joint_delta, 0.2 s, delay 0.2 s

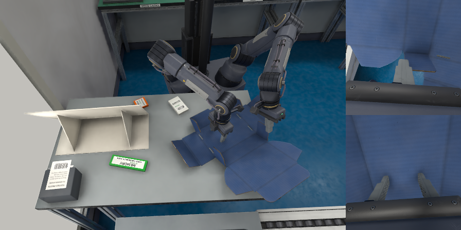R joints 0 33 26 88 -34 74 -68, 485 -117 15, 0 0 -100, 97 26 0, 60. L joints -14 35 22 78 -48 71 -29, 563 72 89, 36 10 -93, -89 -24 -38, 0. Torso joints 359. Base. Camera 946 -422 891, -58 13 -81, 26 96 -4

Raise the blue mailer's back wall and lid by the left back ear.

R504507497509497486501501 L470443510603517497567501 T499 B500500500
